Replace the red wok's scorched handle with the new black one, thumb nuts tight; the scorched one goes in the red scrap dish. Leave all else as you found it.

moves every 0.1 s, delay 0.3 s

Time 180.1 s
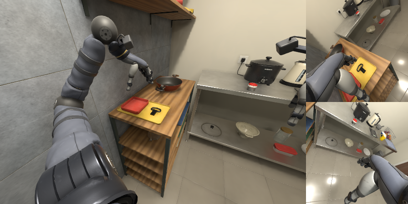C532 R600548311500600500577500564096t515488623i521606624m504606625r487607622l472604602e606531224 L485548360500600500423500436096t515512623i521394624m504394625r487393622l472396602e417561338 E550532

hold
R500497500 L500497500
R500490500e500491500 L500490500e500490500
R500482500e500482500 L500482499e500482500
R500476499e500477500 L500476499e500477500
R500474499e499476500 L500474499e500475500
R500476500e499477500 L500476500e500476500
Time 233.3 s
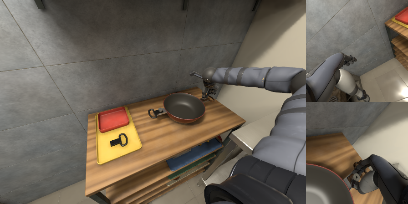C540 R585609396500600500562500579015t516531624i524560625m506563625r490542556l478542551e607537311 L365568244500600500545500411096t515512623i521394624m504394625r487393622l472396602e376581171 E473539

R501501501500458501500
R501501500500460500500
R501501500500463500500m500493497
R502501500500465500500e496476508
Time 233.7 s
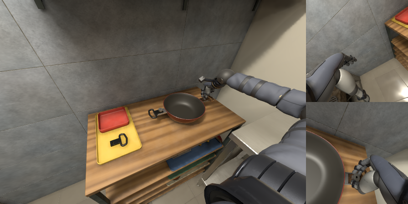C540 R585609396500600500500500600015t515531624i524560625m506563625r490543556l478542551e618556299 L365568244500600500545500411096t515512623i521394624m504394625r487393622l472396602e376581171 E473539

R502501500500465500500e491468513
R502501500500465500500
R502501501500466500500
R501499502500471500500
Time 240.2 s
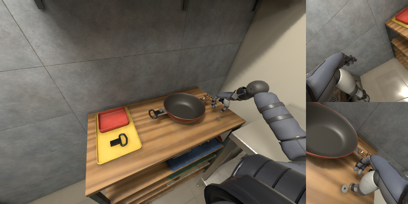C540 R598613372500600500462500592040t514516626i522581628m505560618r490540566l479539560e618592277 L365568244500600500545500411096t515512623i521394624m504394625r487393622l472396602e376581171 E473539

Rt501492498i497505498m500500487
Rm500500495
Rm500501497
R499496505t500511501i500492501
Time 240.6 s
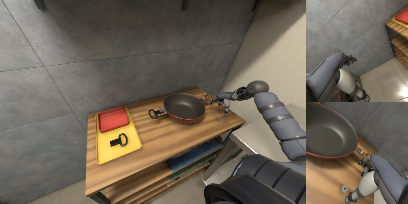C540 R598613372500600500462500592069t515489623i516602625m506543578r490540566l479539560e618592277 L365568244500600500545500411096t515512623i521394624m504394625r487393622l472396602e376581171 E473539

R495488514t500516500i500488501m500500499
R491485525t500515498i500488500
R488489536t500511493e503466530
R487495541500500501500t500512485i499492489e502458531
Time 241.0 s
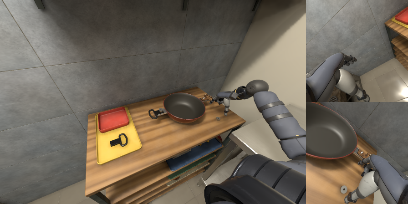C540 R597611374500600500462500593063t515493624i516599626m506544575r490540566l479539560e618591278 L365568244500600500545500411096t515512623i521394624m504394625r487393622l472396602e376581171 E473539

R487499539t500511485i500488482
R489501533t501512489i501489484
R492502525501500500500t500505495i501491491
R496501516t501504499i501497498
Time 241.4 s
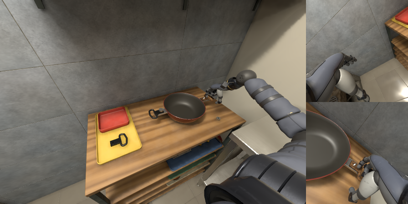C540 R592607389500600499462501592037t516512614i515585621m506544575r490540566l479539560e619577290 L365568244500600500545500411096t515512623i521394624m504394625r487393622l472396602e376581171 E473539

R499500507t501504500i501495500
R500501502t500501499i500499499
Rt500504499i500496499m500500498r500500498l500500498
Rt500502500i500498500m500499500r499500500l501500500
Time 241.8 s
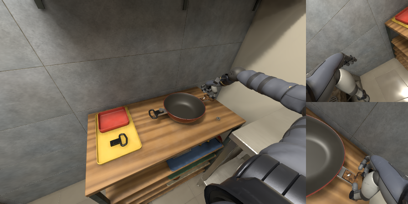C540 R590608399500600500462500592025t516520607i516574608m506544575r490540566l479539560e617552300 L365568244500600500545500411096t515512623i521394624m504394625r487393622l472396602e376581171 E473539

Rt500501500i501497500m500500499r500500499l500500499
Ri500499500m500500501r500500501l500500501
R500501500t500501499i500498499
R500503500t501500500i499500500
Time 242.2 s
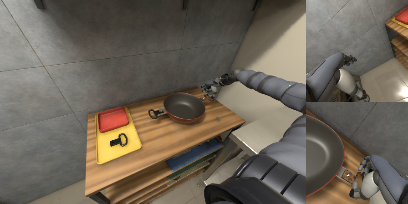C540 R589608399500600500462500592019t517523606i517571607m506543574r490540565l479539559e617551300 L365568244500600500545500411096t515512623i521394624m504394625r487393622l472396602e375581171 E473539

R500506499
R500508499t500499501i500501501
R500509499500501500500
R500509499
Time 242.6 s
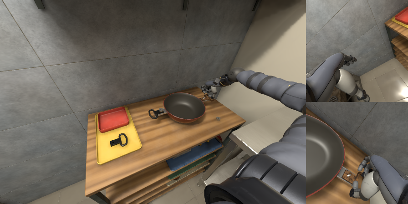C540 R589609399500600500462500592018t517524606i517570607m506544574r490540566l478539560e617551300 L365568244500600500545500411096t515512623i521394624m504394625r487393622l472396602e376581171 E473539

R500510499
R500509499
R501505500
R500502500
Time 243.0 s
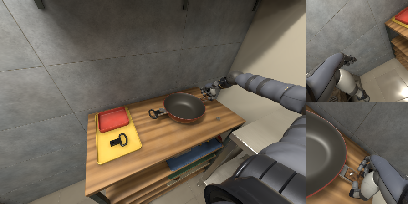C540 R589613398500600500462500593019t517523607i517570608m506544574r490540566l478539560e617552300 L365568244500600500545500411096t515512623i521394624m504394625r487393622l472396602e376581171 E473539

hold
R500500500t500504500i500497500
Rt500505500i500495500
hold
